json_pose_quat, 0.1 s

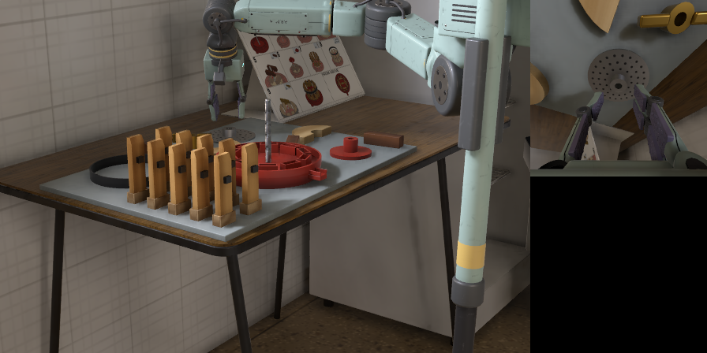R 892 7 79, 22 -24 -95, 74 67 0, 49. Camera -679 1269 554, 72 -63 -30, -66 -75 -1
{"arm": {"position": [0.892, 0.007, 0.079], "rotation": [0.151, 0.402, 0.901, -0.067], "gripper": 0.049}}

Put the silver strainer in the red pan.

{"arm": {"position": [0.891, 0.007, 0.062]}}
